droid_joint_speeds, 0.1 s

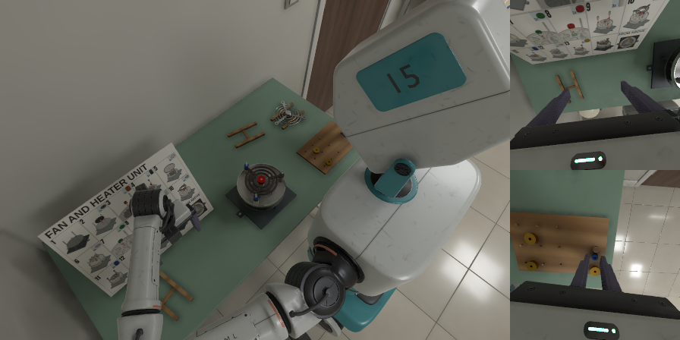R joints 90 89 -110 118 -100 72 36, 328 -421 857, 0 0 -100, -9 -100 0, 25. L joints 114 75 -110 114 -83 90 39, 391 363 999, 0 0 -100, 0 -100 0, 124. Torso joints 394. Camera 59 388 1809, 37 -37 -85, -71 -71 0

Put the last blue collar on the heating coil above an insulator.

[-0.08, -0.05, -0.05, -0.05, -0.05, -0.12, 0.02, 0.81, 0.00, 0.00, 0.00, 0.00, 0.00, 0.00, 0.00, 0.03, 0.000]
